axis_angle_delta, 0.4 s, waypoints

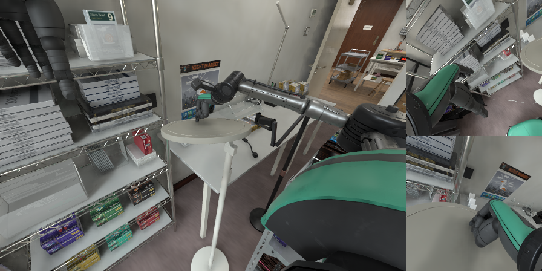R 547 -442 1044, 17 18 -97, 93 -37 9, 0, tips 21 44 80, 18 48 125, 6 44 74, -10 40 66, -22 39 60. L 425 -72 1291, 0 0 -100, -100 0 0, 96, tips 15 12 123, 21 -106 124, 4 -106 125, -13 -107 122, -28 -104 102. Camera 99 -59 1375, 61 -56 -57, -65 -75 5

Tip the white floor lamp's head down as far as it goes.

right position: -0.4 0.0 -4.3; rotation: 0.18 0.54 -0.83 3.7; thumb: 0.1 0.1 0.0; index: 0.0 0.0 0.0; middle: 0.0 0.0 0.0; ring: 0.0 0.0 0.0; little: 0.0 0.0 0.0
left position: 0.0 0.0 0.0
